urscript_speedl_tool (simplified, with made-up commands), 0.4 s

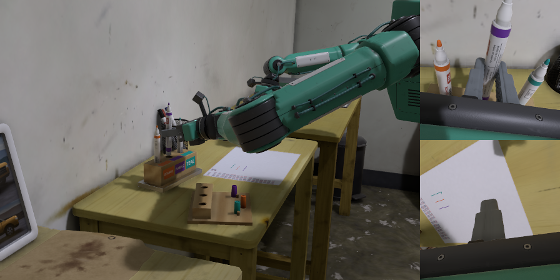R 187 447 1798, -25 90 -35, 53 43 73, 0. L -116 403 1473, -83 25 50, 52 0 85, 15. Camera 550, 1 28 96, 100 -2 0

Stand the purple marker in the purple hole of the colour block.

right: speedl(in_tool([0.000, 0.000, 0.000, 0.00, 0.00, 0.00]), a=5)
right: rq_move(254)
left: speedl(in_tool([-0.024, 0.001, 0.005, 0.00, 0.01, 0.00]), a=5)
left: rq_move(255)
